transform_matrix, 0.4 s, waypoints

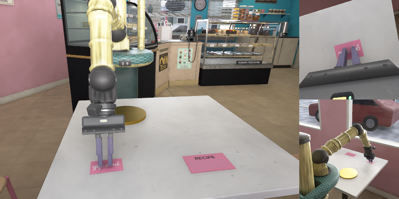R 749 -53 16, 45 0 -89, 0 -100 0, 15. Camera 1232 -23 360, -93 17 -33, 17 98 2
matrix: 0.892 0.000 0.452 0.749 0.002 -1.000 -0.003 -0.053 0.452 0.004 -0.892 0.016; gripper: 0.015

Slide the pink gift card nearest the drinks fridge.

matrix: 0.894 0.000 0.448 0.751 0.003 -1.000 -0.006 -0.045 0.448 0.006 -0.894 0.038
